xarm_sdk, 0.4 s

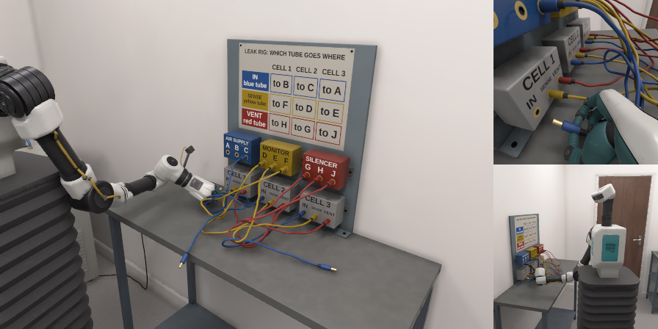R 543 -393 27, 64 -18 -75, -26 -96 0, 3, tips 18 33 107, 20 56 109, 6 45 63, -10 43 56, -22 42 51. Base. Camera -557 -994 636, 86 37 -36, 40 -91 1
arm.set_servo_cartesian([542.8, -393.2, 26.8, 179.9, -41.7, -15.1])
arm.set_gripper_position(23)
arm.move_thumb(18.4, 32.7, 107.0)
arm.move_index(19.6, 55.5, 109.3)
arm.move_middle(6.2, 45.2, 62.6)
arm.move_ring(-10.4, 42.6, 55.7)
arm.move_little(-22.0, 41.9, 51.1)
base.move(0.0, 0.0, 0.0)

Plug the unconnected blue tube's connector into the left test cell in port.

arm.set_servo_cartesian([557.3, -399.7, 26.5, 181.0, -42.9, -17.4])
arm.set_gripper_position(0)
arm.move_thumb(18.2, 41.4, 101.7)
arm.move_index(20.9, 42.5, 101.8)
arm.move_middle(6.3, 44.4, 63.3)
arm.move_ring(-10.6, 42.9, 55.4)
arm.move_little(-21.5, 41.4, 51.5)
